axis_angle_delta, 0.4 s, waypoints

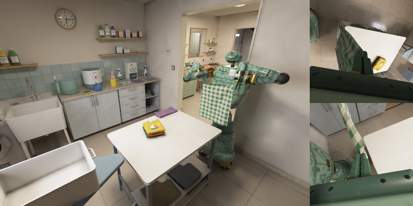R 390 -112 1232, 12 66 -74, 98 -17 0, 2. L 388 202 1236, 43 -1 -90, 90 1 43, 2. Base. Camera 1722 728 1637, -57 -72 -40, -78 62 -2

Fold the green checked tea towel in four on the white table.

right position: 0.0 -0.1 -3.6; rotation: -0.95 -0.07 -0.30 0.1; gripper: 0.0
left position: 0.0 0.1 -3.5; gripper: 0.2
base: 0.0 0.0 0.0
